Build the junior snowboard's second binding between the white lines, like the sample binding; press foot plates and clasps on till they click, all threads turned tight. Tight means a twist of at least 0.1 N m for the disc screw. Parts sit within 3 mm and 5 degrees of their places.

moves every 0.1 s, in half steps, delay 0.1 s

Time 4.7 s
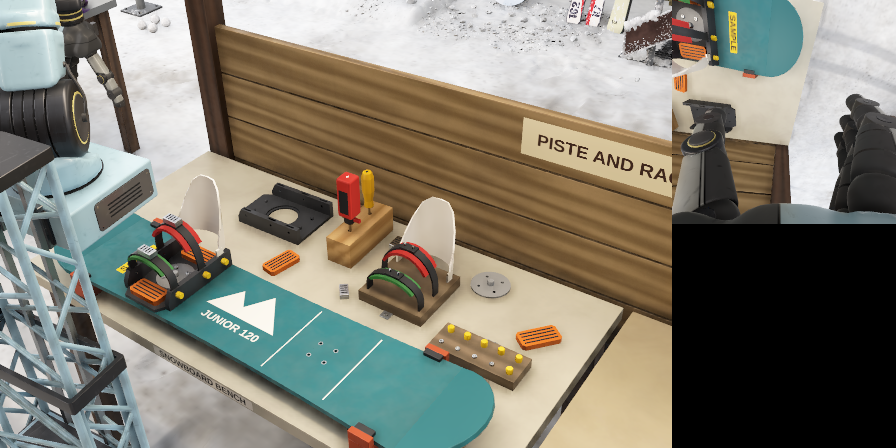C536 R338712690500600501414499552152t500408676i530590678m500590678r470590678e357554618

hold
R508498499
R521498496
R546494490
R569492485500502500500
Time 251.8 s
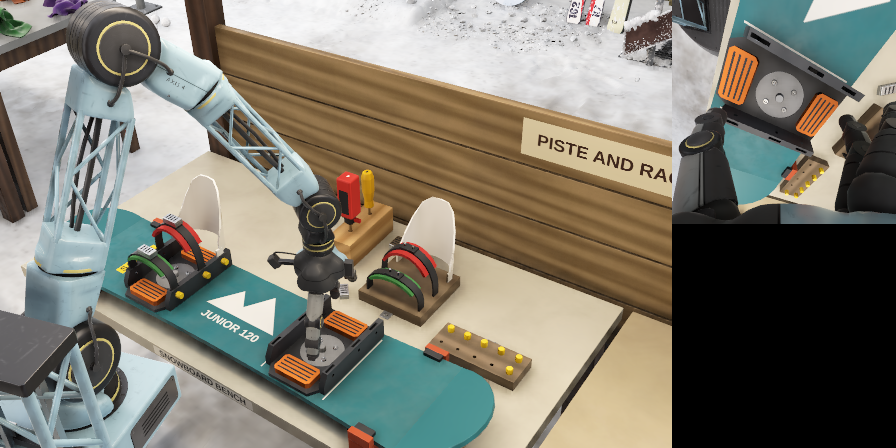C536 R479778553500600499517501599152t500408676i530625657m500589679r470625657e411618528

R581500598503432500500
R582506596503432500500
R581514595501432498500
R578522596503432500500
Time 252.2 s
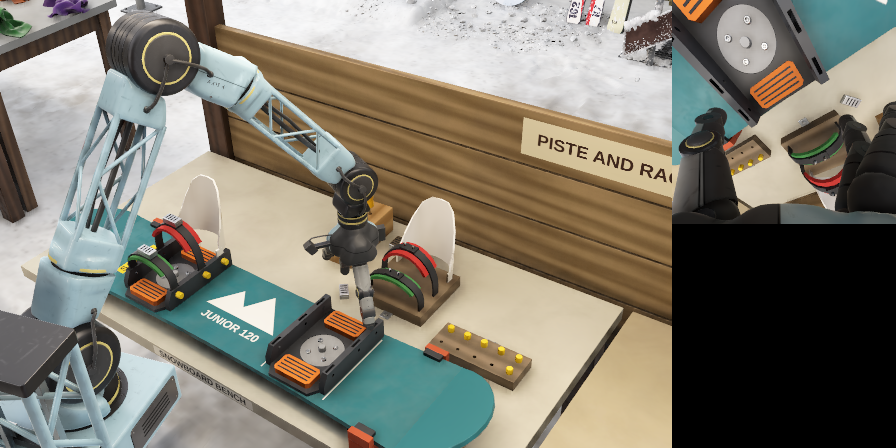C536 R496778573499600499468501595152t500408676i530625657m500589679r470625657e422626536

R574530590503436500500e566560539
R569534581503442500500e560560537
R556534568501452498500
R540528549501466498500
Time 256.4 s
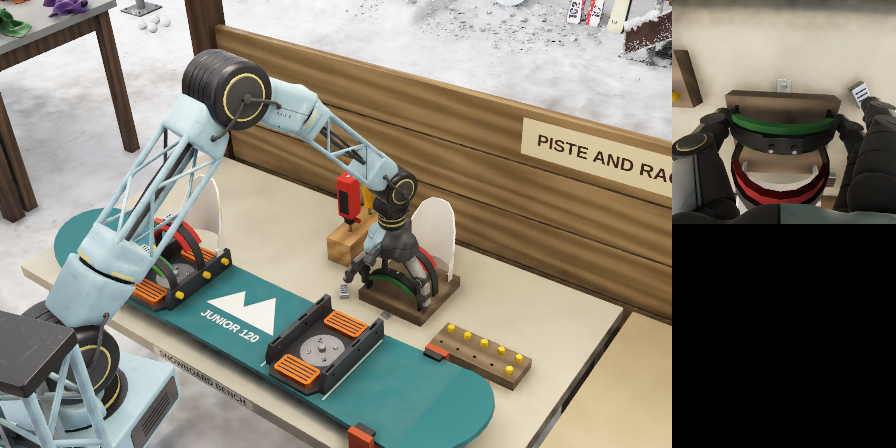C536 R515798597500600500421500561136t500418677i530605671m500578679r470606671e446649550

R498484499i500492504r500491504
R497474498
R490462487r500495502
R481452475i500498501
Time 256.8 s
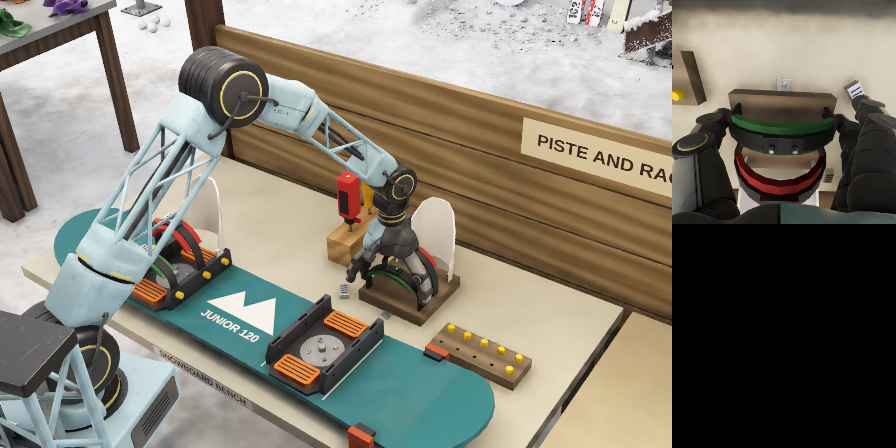C536 R514795597500600500421500561136t500418676i530596676m500577679r470596675e445648549

R465442457499500502500
R454436444
R444434432e441430449
R437432421
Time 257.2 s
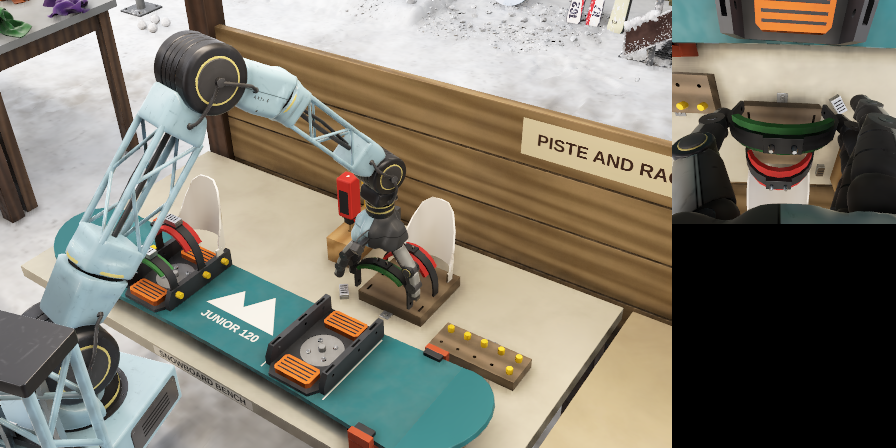C536 R507783588500600500421500561136t500418677i530595676m500578679r470595676e438638541

R431438416
R429448412
R425464407
R422476404
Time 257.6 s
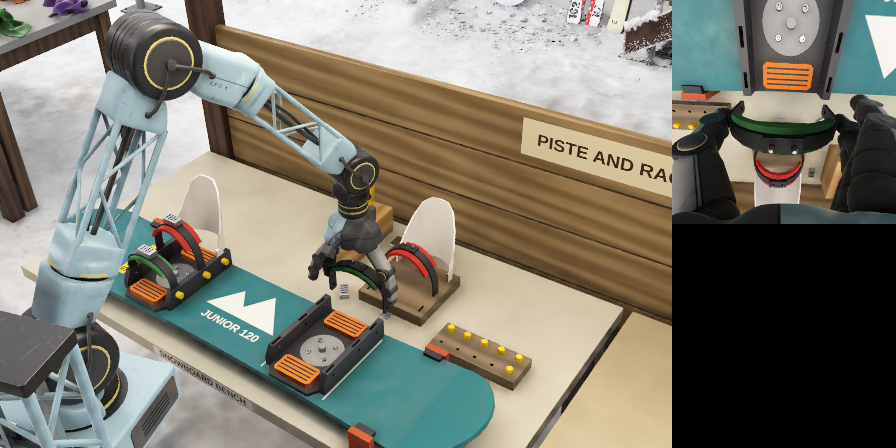C536 R493771571500600501421500561136t500418677i530595676m500578679r470595676e424623528

R422488402
R422496402
R424504408
R432506417
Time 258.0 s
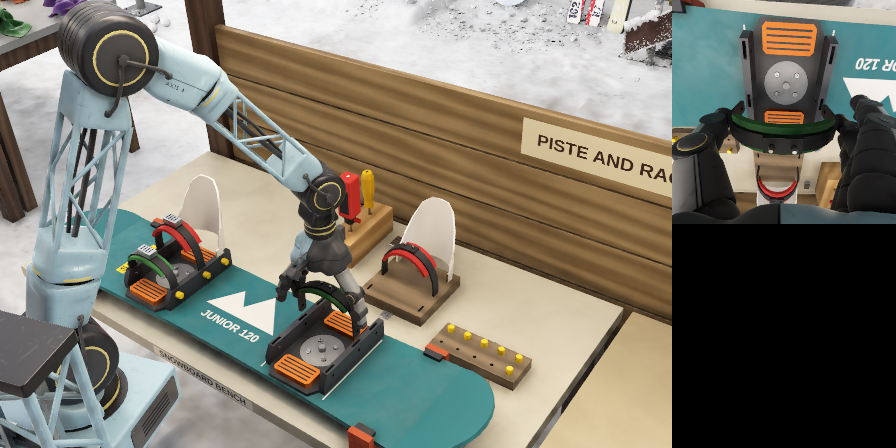C536 R477770551500600500421500561136t500418677i530595676m500578679r470595676e413614514

R446510436
R461512452
R478514473
R490512487
